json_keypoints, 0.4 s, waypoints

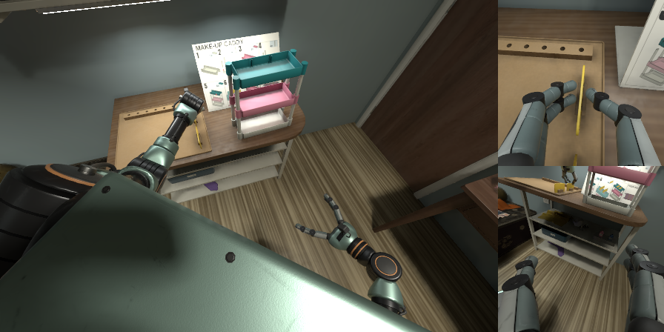R 387 -99 36, 46 82 -35, 89 -40 23, 126, tips 0 -75 146, 12 74 147, -12 74 147. L 613 573 58, 44 52 -73, 72 -69 -6, 13, tips 0 15 145, 12 -14 147, -12 -14 147. Base. Camera 114 30 677, 47 22 -86, 43 -90 0
{"right": {"points": [331.9, -197.4, 77.7, 321.7, -70.2, 19.2, 451.5, -128.1, 52.8], "thumb": [0.0, -74.9, 145.6], "index": [11.5, 73.6, 146.7], "middle": [-11.5, 73.6, 146.7]}, "left": {"points": [560.3, 510.4, 145.4, 625.2, 561.8, 57.0, 601.7, 584.5, 59.0], "thumb": [0.0, 15.5, 145.2], "index": [11.5, -14.3, 146.6], "middle": [-11.5, -14.5, 146.5]}, "base": [0.0, 0.0, 0.000]}

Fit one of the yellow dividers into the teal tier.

{"right": {"points": [331.8, -197.4, 77.9, 321.5, -70.1, 19.3, 451.3, -128.1, 52.8]}, "left": {"points": [559.6, 509.1, 133.6, 620.1, 564.8, 45.6, 605.7, 578.7, 46.8], "thumb": [0.0, 8.9, 145.2], "index": [11.5, -6.2, 146.6], "middle": [-11.5, -6.6, 146.5]}, "base": [0.1, 0.1, 0.000]}
